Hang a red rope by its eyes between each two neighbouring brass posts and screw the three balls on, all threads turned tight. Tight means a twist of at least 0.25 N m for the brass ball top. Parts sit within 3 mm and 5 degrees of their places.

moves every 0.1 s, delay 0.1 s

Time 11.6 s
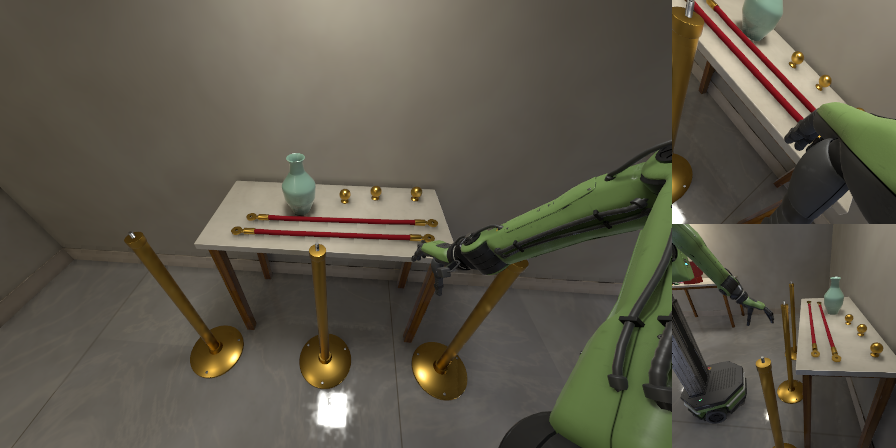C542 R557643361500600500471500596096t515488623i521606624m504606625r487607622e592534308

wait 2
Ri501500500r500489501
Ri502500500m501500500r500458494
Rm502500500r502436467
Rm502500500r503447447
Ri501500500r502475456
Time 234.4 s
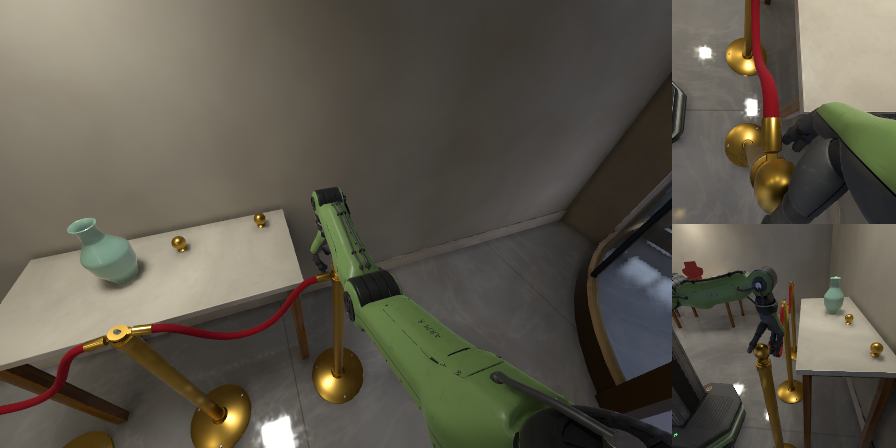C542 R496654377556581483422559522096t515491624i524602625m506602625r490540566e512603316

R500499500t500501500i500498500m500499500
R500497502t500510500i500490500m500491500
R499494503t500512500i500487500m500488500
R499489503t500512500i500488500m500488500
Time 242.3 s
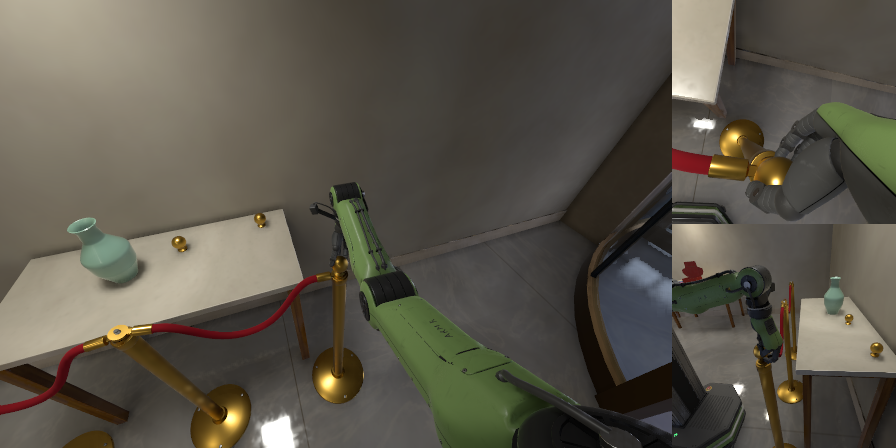C542 R498652378498580440508560580039t537523622i524577625m504576625r490543556e519604317

R498497499500482501500t489485502i499511500m501512500r500498504
R498494500500483501500t486473501i499521499m502519500r500497506
R498494500500483501500t485473501i500525499m502523500r500497507
R497494500500484501500t489482500i500515499m502515500r500499506
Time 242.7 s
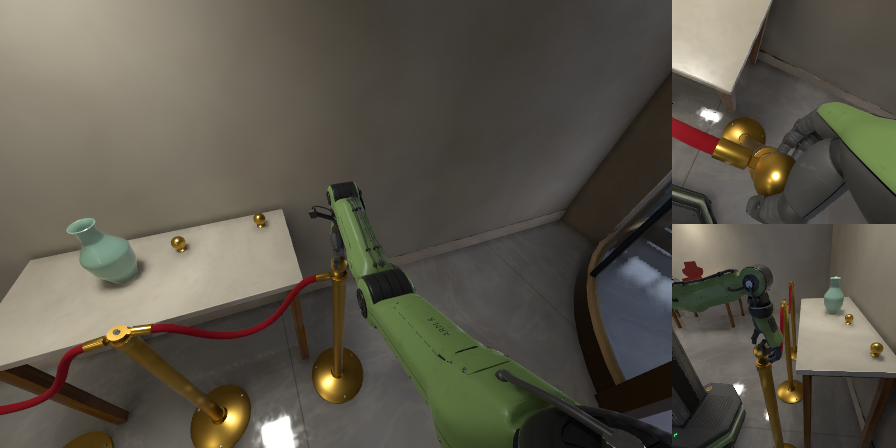C542 R498651377510580441491560580064t527509624i523588626m504587625r490541559e517603317

R497495500500484501500i501504500r500500504
R498496500499484500500t497499500
R498498499499484500500r500500501
R498500499500486500500t499501500r500500501
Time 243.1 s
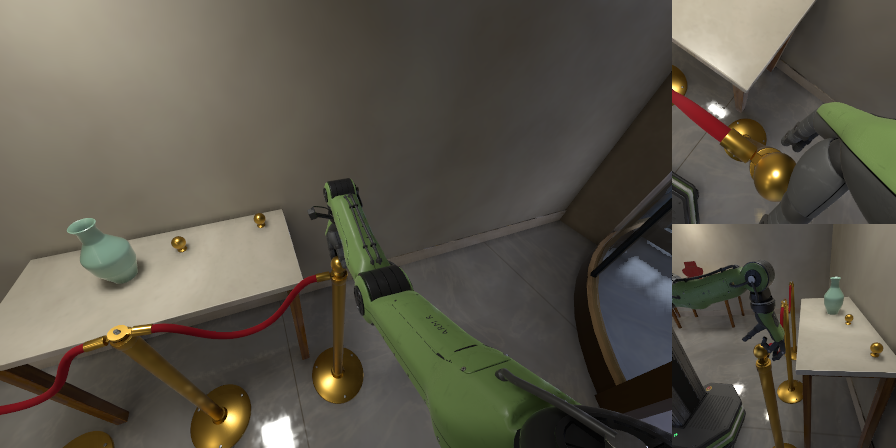C542 R497649377523580444472560575095t516491624i524600626m506602625r490540565e516601318

R497501499500484501500
R493502497500470501500
R488503496499458502500
R490508495499468502500
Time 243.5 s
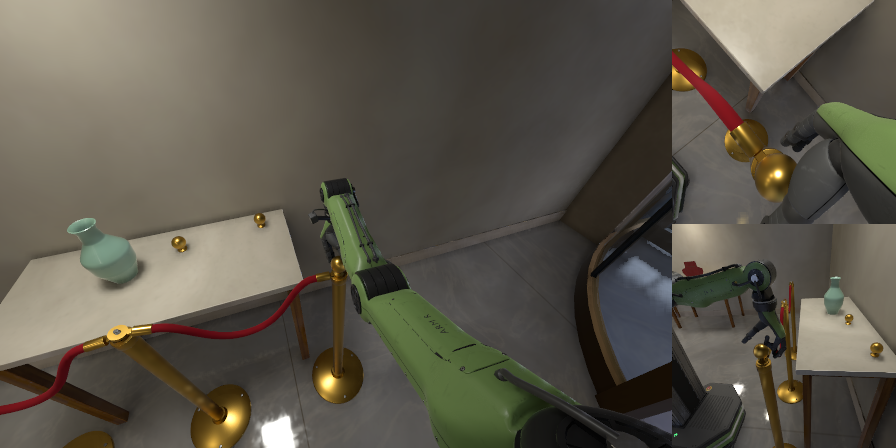C542 R496649377537580453451560563094t515492624i524600626m506602625r490540566e514601318

R496511496500485501500
R502511497500489500500
R504507499500483500500
R502503500500481500500
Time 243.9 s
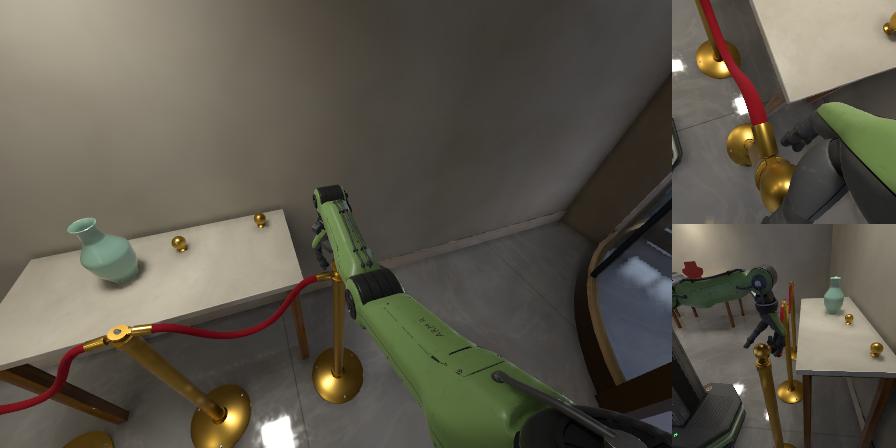C542 R495653376550580468431560541094t515492624i524600626m506602625r490540566e512602316

R501501500501483500500
R500500501500487500500i500503499
R500501501500490500500
R500500501500494500500i500504499
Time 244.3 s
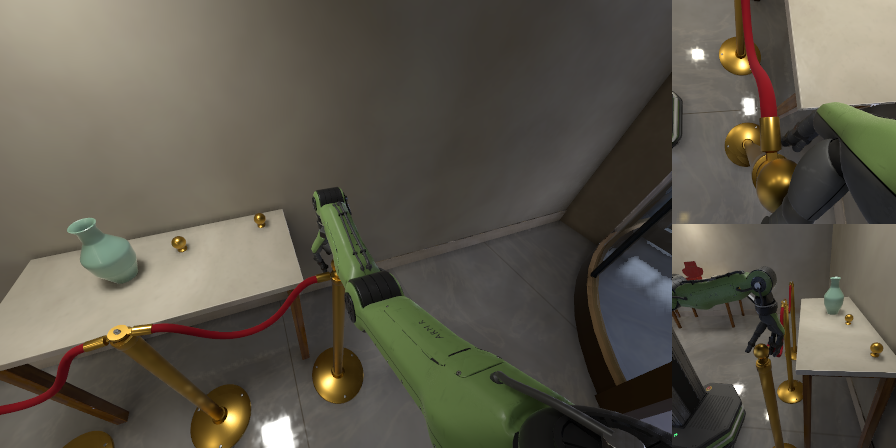C542 R496654377556581481423559525094t515492624i523600626m506602625r490540566e512603316

hold
hold
Ri501500500
Ri500499500
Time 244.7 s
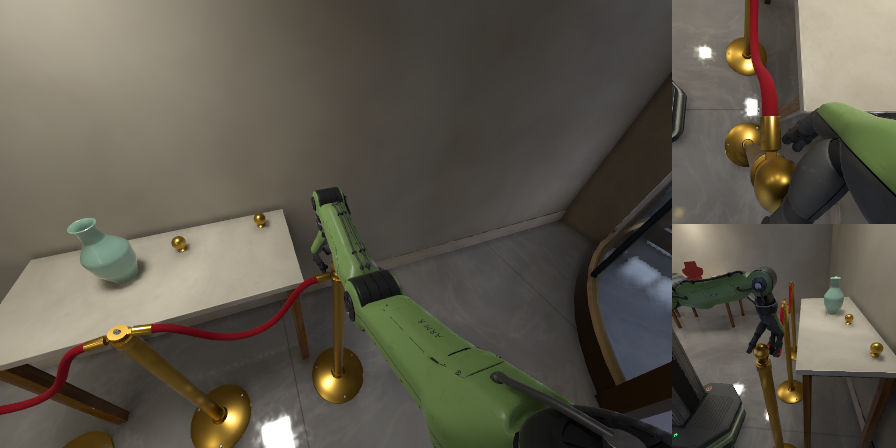C542 R496654377556581483422559522096t515492624i523603625m506602625r490540566e512603316

hold
hold
R499497501t500506500i500496500m500496500
R498494503t500513500i500487500m500488500
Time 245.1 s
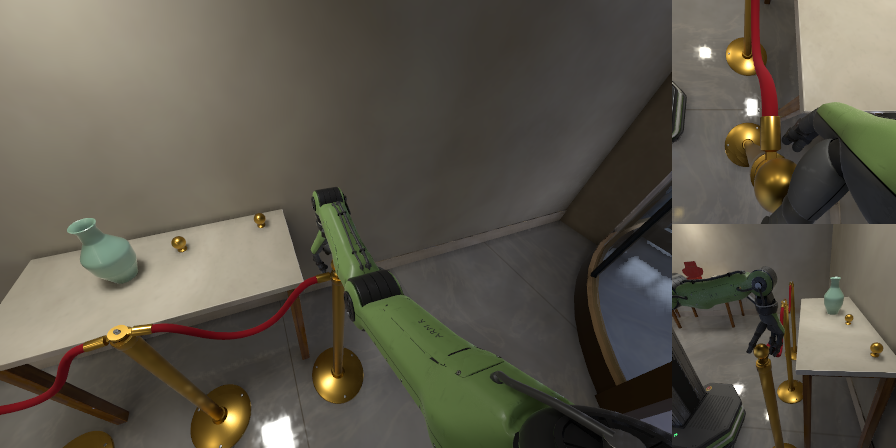C542 R496654377556581483422559522095t515492624i524602625m506602625r490540566e512603316

R498489503t500513500m500488500
R499487502t499501500i500497500m500499500
R502493498t500510500i500496500m500495500r500500499
R505501494t500503500r500501500
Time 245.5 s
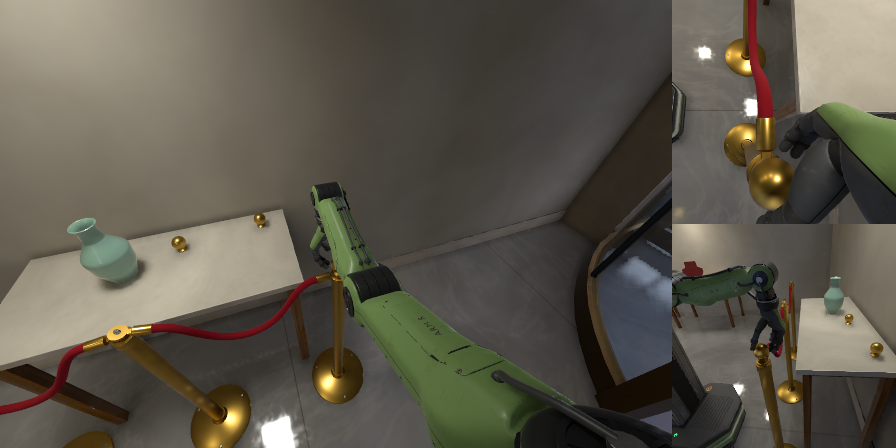C542 R495649378556581483422559522075t515502624i524592626m506593625r490540566e511601317

R505506494t500510500m500495500r500500499
R502506498t501519498i500490500m500490499r500500498
Rt500498500i501500500m500499500r500500501
Ri500502500r500500501
